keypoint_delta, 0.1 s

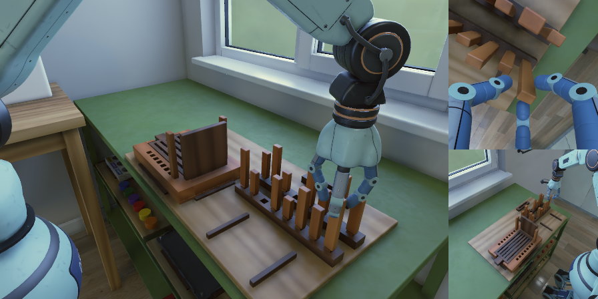R 185 322 401, 0 100 1, 58 1 -81, 32, tips 0 -24 147, 21 12 146, -21 12 146. Base. Camera 466, -1 47 88, 100 2 0

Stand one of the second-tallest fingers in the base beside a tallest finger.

R501498500505500493495500508t500505500i493496500m508496500
